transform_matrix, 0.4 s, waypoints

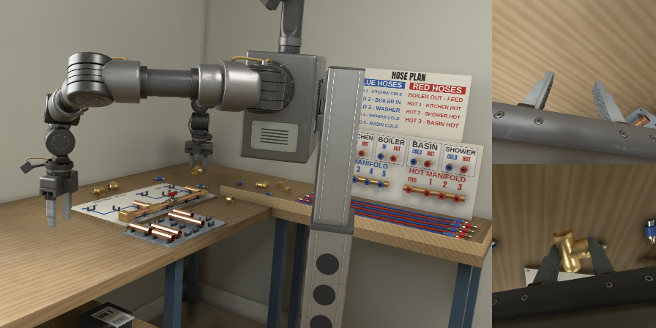R 475 -597 57, 0 0 -100, -100 -3 0, 41. L 580 278 92, 0 0 -100, 2 -100 0, 60. Base. Camera -145 1444 542, 20 -96 -20, -97 -21 7
right matrix: 0.034 -0.999 -0.004 0.475 -0.999 -0.034 0.001 -0.597 -0.001 0.004 -1.000 0.057; gripper: 0.041
left matrix: 1.000 0.022 0.002 0.580 0.022 -1.000 0.000 0.278 0.002 0.000 -1.000 0.092; gripper: 0.060
base: 0.000 0.000 0.000

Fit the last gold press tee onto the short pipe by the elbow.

right matrix: -0.426 -0.905 -0.002 0.490 -0.905 0.426 -0.003 -0.531 0.003 0.001 -1.000 0.057; gripper: 0.001
left matrix: 1.000 0.022 0.001 0.580 0.022 -1.000 0.000 0.278 0.001 0.000 -1.000 0.092
